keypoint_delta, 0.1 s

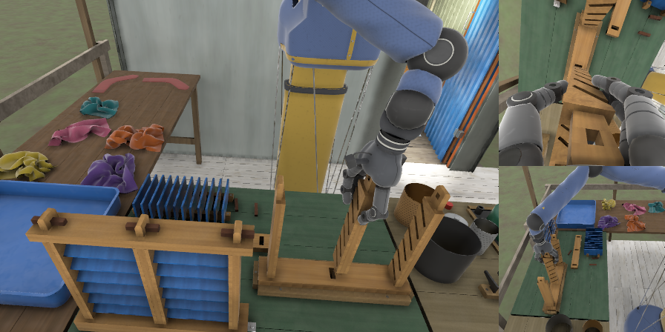R 277 492 522, -9 99 6, -14 -7 99, 46, tips 0 -35 177, 15 26 176, -15 40 179. Base. Camera 1613, 2 59 81, 100 -4 0

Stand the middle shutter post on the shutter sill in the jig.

R496502499498499516503501485t500515496i500500500m500477495 B500500500
